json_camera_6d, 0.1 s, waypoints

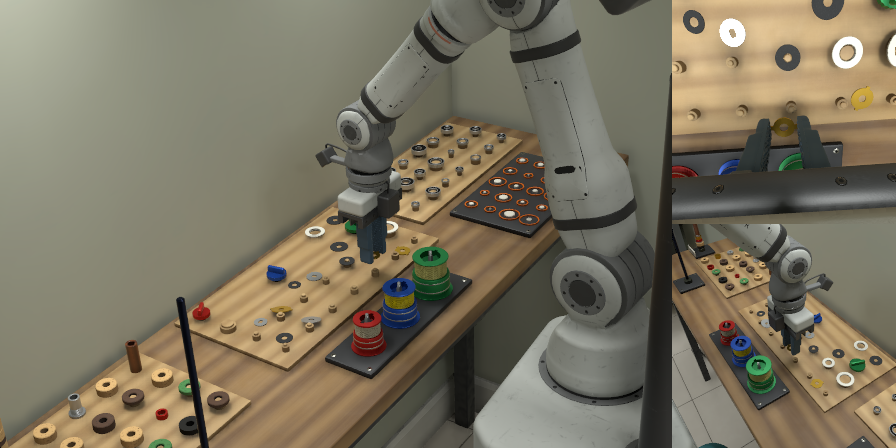R 59 42 1783, 6 86 50, 58 -44 68, 25. Camera 994, -7 -86 -50
{"arm": {"position": [0.059, 0.042, 1.783], "rotation": [-0.810, -0.248, 0.531, 0.583, -0.441, 0.683], "gripper": 0.025}}

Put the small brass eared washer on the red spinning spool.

{"arm": {"position": [0.048, 0.057, 1.677], "rotation": [-0.808, -0.252, 0.533, 0.586, -0.439, 0.681], "gripper": 0.021}}
